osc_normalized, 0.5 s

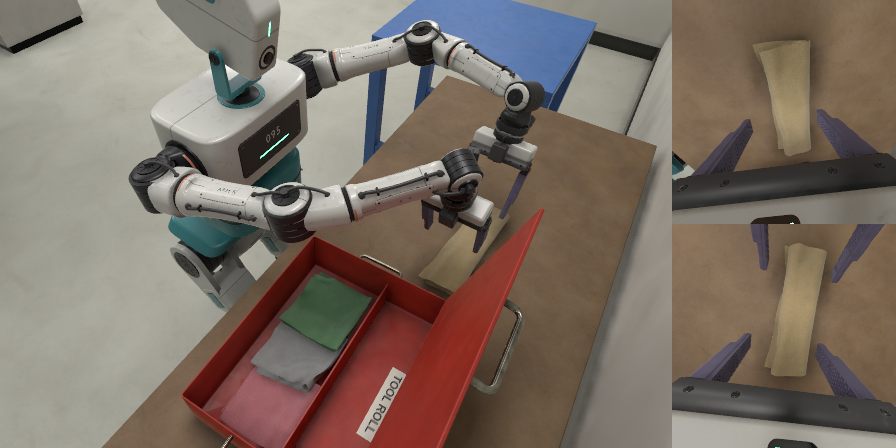R 566 95 116, 1 29 -96, 100 -1 1, 106. L 577 228 112, 1 -32 -95, 100 -3 2, 106. Base. Camera 711 -583 904, -36 54 -76, 82 57 1

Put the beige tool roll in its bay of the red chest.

[0.152, 0.028, -0.236, 0.031, 0.028, -0.010, -0.71, 0.109, 0.028, -0.212, -0.037, 0.030, -0.002, -0.72, 0.000, 0.000, 0.000]
